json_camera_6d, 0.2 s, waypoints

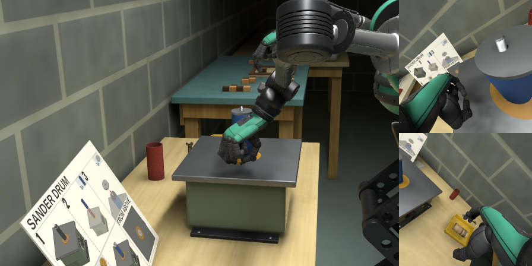R 236 -206 1613, 5 95 31, -100 2 8, 76, tips 15 1 125, 24 92 126, 6 92 125, -10 40 66, -22 39 59. L 97 80 1252, 4 95 29, 99 -8 13, 2, tips 17 -34 106, 19 -57 108, 6 -44 65, -10 -41 58, -21 -41 52. Base. Camera 633, -4 -95 -30
{"right": {"position": [0.236, -0.206, 1.613], "rotation": [-0.068, 0.309, -0.949, -0.997, 0.022, 0.079], "gripper": 0.076, "thumb": [0.015, 0.001, 0.125], "index": [0.024, 0.092, 0.126], "middle": [0.006, 0.092, 0.125], "ring": [-0.010, 0.040, 0.066], "little": [-0.022, 0.039, 0.059]}, "left": {"position": [0.097, 0.080, 1.252], "rotation": [-0.148, -0.285, 0.947, 0.988, -0.085, 0.129], "gripper": 0.002, "thumb": [0.017, -0.034, 0.106], "index": [0.019, -0.057, 0.108], "middle": [0.006, -0.044, 0.065], "ring": [-0.010, -0.041, 0.058], "little": [-0.021, -0.041, 0.052]}, "base": [0.000, 0.000, 0.000]}

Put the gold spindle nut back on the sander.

{"right": {"position": [0.236, -0.206, 1.613], "rotation": [-0.068, 0.309, -0.949, -0.997, 0.022, 0.079], "gripper": 0.076, "thumb": [0.015, 0.001, 0.125], "index": [0.024, 0.092, 0.126], "middle": [0.006, 0.093, 0.125], "ring": [-0.010, 0.041, 0.065], "little": [-0.021, 0.039, 0.058]}, "left": {"position": [0.096, 0.057, 1.245], "rotation": [-0.251, -0.275, 0.928, 0.967, -0.115, 0.227], "gripper": 0.000, "thumb": [0.018, -0.037, 0.105], "index": [0.020, -0.054, 0.106], "middle": [0.006, -0.044, 0.065], "ring": [-0.010, -0.042, 0.057], "little": [-0.021, -0.041, 0.052]}, "base": [0.000, 0.000, 0.000]}
